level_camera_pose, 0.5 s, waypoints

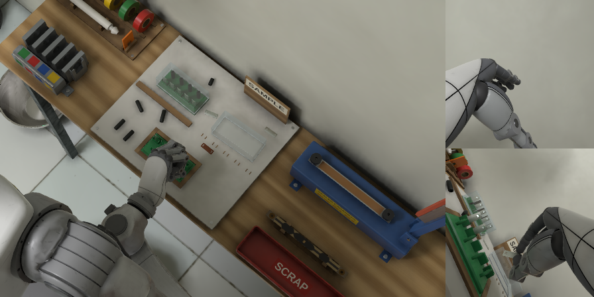R -69 1595 509, 67 59 46, 3 -64 77, 0, tips 18 39 122, 19 60 124, 7 48 70, -11 46 62. L -309 966 661, 96 28 -7, -17 33 -93, 104, tips 9 10 133, 25 -112 135, 7 -113 135, -11 -113 131. Camera 1665, 1 95 32, 100 -1 0
R483899377567559546503436577000t500500500i500500500m500500500r500500500 L423742415596528493483533407104t500500500i500500500m500500500r500500500

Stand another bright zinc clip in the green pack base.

R478899381561553559449469580000t500506498i501494497m500500501
